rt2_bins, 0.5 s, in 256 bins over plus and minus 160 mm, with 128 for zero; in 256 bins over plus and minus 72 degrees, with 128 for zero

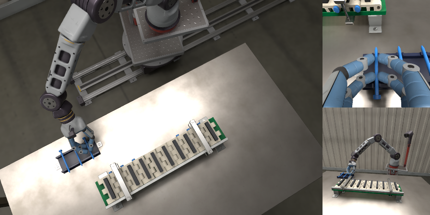R 840 -474 42, 68 16 -71, 23 -97 0, 4, tips 18 -10 147, 18 10 147, -18 9 143, -18 -9 143. Base. Camera 1058 -213 1091, -28 7 -96, 26 96 0

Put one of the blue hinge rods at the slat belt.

0 127 144 149 128 128 128 248 128 128 128 128 128 128 128 128 128 128 128 128 128 128 128
